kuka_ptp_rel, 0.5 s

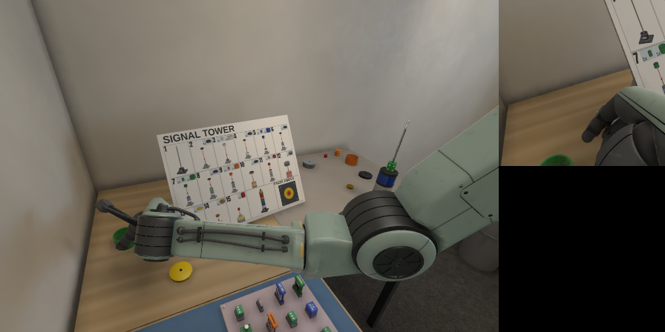R joints -57 27 60 -50 -61 128, 592 513 58, 45 51 -73, 75 -66 0, 52, tips 19 7 149, 19 105 150, 8 52 89, -13 48 79. Torso joints 678. Base. Camera 68 477 515, 77 -41 -50, -45 -89 4

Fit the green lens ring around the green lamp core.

PTP_REL {A1 0.42, A2 6.95, A3 -16.62, A4 -4.65, A5 6.28, A6 8.70}
GRIP(47.8)
SET_thumb({thumb_x -0.2, thumb_y 6.0, thumb_z 0.0})
SET_index({index_x 0.0, index_y -6.0, index_z 0.0})
SET_middle({middle_x 0.0, middle_y 0.0, middle_z -1.1})
SET_ring({ring_x 0.0, ring_y 0.1, ring_z -1.2})
